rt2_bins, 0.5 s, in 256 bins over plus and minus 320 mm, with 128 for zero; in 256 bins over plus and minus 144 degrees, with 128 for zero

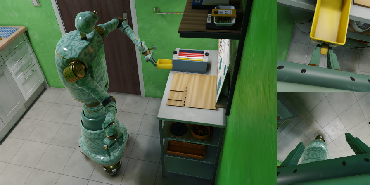R 322 -472 -3, 0 0 -100, -50 -86 0, 110. L 468 405 28, 54 -5 -84, -11 -99 -1, 17. Base. Camera 751 -1354 1255, -19 73 -65, 98 17 -10

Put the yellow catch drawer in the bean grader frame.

0 128 128 128 128 128 128 0 168 123 128 128 128 128 255 128 128 128
